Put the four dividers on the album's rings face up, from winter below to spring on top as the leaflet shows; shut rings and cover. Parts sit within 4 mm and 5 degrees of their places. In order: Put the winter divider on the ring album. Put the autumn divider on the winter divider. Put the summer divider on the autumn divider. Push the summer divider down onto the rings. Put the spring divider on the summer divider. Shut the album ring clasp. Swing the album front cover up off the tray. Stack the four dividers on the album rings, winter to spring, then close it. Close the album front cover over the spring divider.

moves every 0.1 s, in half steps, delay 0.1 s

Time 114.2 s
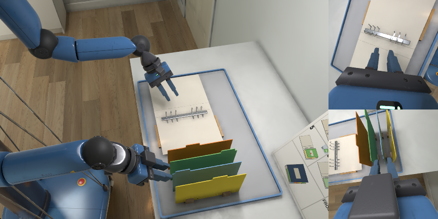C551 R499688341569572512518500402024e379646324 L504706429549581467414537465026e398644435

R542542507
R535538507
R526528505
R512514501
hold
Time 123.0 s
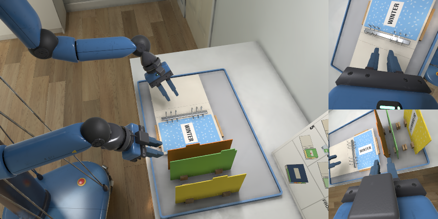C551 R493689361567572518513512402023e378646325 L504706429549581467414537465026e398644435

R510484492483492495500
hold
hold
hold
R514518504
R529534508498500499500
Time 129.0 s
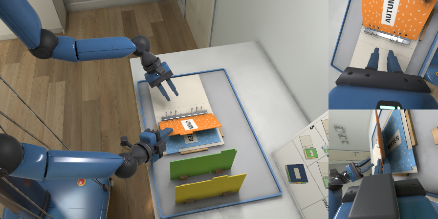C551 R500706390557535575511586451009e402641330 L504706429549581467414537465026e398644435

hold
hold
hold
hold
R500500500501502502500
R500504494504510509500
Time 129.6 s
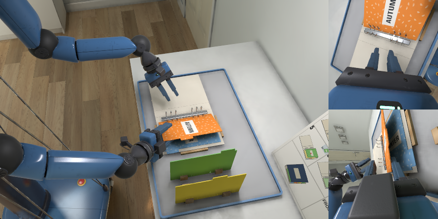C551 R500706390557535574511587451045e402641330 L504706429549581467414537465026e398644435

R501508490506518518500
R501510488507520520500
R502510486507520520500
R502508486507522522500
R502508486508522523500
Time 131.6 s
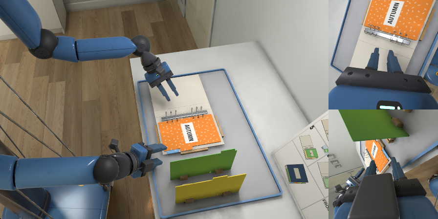C551 R492705364563560549476575439031e379646324 L504706429549581467414537465026e398644435

R494468436454480488500
R502466436454480488500
R508466438452480485500
R516466440452480485500
R521464442454480486500
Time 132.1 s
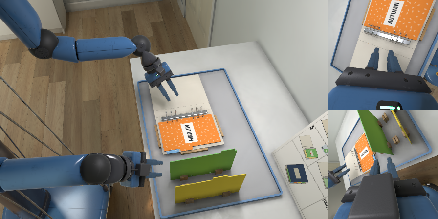C551 R492697348563570533496546411024e375646323 L504706429549581467414537465026e398644435

R526462441454480486500
R529464444454480488500
R528466449459484489500
R523472460468488489500
R512486478481492495500
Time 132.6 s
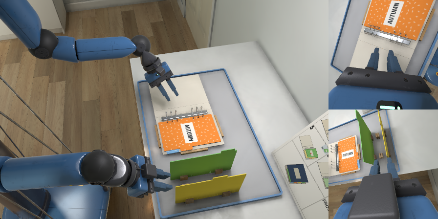C551 R500686332568572514517503401024e380646323 L504706429549581467414537465026e398644435

R502496492
hold
hold
R515516504
R531532506501500498500
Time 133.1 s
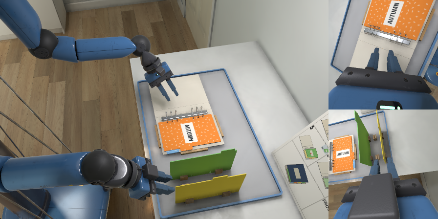C551 R501687331568572512518500402024e381646323 L504706429549581467414537465026e398644435

R540540506
R538542506
R531534506
R524524504
R512512501
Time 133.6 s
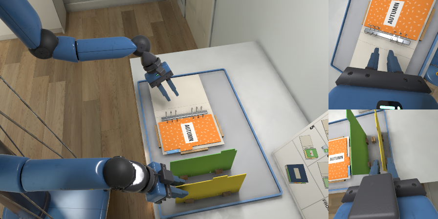C551 R510697332569572513518500402024e390644323 L504706429549581467414537465026e398644435

hold
hold
R498500501500500500476
R500500500
hold
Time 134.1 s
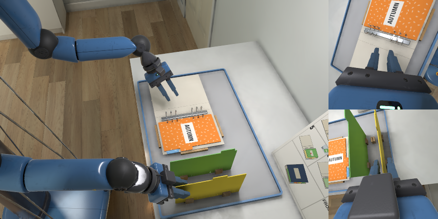C551 R511698332569572513518500402024e392644323 L504706429549581467414537465026e398644435

hold
hold
hold
hold
hold
R498458501
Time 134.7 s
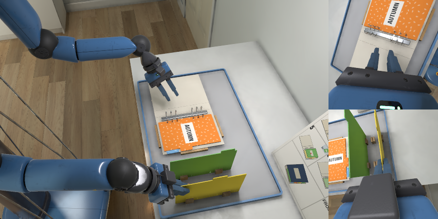C551 R511698332569572513518500402005e392644323 L504706429549581467414537465026e398644435

R498416499502500501500
R500390492510500503500
R502376486520500503500
R502374484531500506500
R502388492541500509500
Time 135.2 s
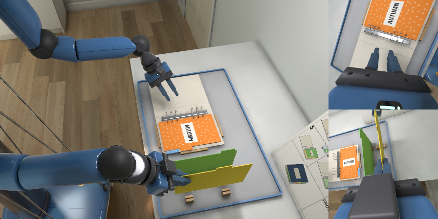C551 R511675331568572518518508402005e392644322 L504706429549581467414537465026e398644435

R496436532546500508500
R487488575549500509500
R480528602549500509500
R477546612547500508500
R477562614544500507500
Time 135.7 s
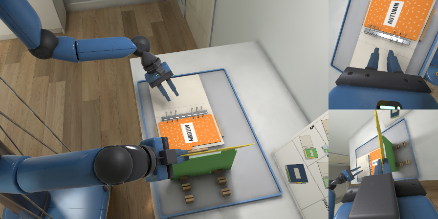C551 R509663343562563547515549414005e394643321 L504706429549581467414537465026e398644434

R478574608538500506500
R479578606536500505500
R479578604533500507500
R480576600531500506500
R480570592530500506500
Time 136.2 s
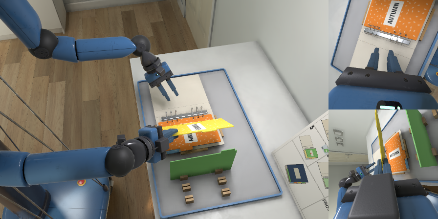C551 R503683374559546567511577438005e390644325 L504706429549581467414537465026e398644435

R485562564520500503500
R492550537510500501500
R496528515
hold
hold
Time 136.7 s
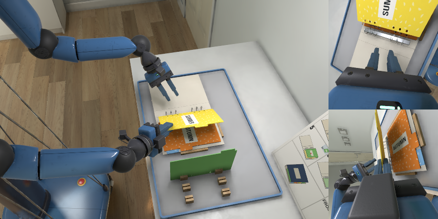C551 R500698390558535574509587451005e396643329 L504706429549581467414537465026e398644435

hold
hold
hold
R502506501501498498500
R502512501
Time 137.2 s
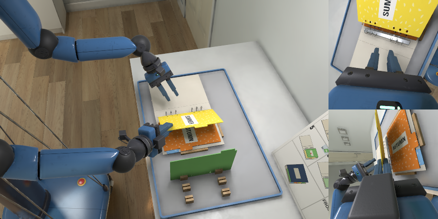C551 R500698390557536574509587451005e396643329 L504706429549581467414537465026e398644435

R500512500501498498500
R498510499
R500512500
R500518500
R500514500
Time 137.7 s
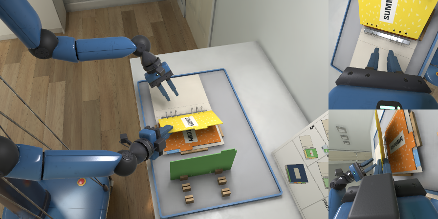C551 R501702390557535575511587451005e399642329 L504706429549581467414537465026e398644435

R500510500
R498510499
R498508499
R500504500
hold
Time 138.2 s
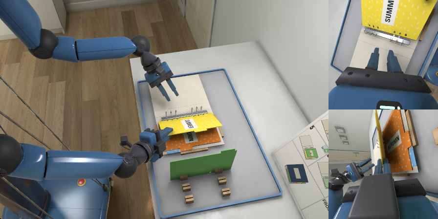C551 R500705390557535574511587451005e402641330 L504706429549581467414537465026e398644435

hold
R500498500500500500540
hold
hold
hold
hold
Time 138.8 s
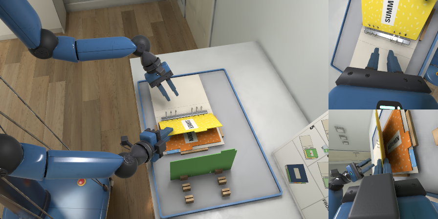C551 R501705390557535574511587451014e402641330 L504706429549581467414537465026e398644435

hold
hold
hold
R500500500499502502500
R500504494501510511500
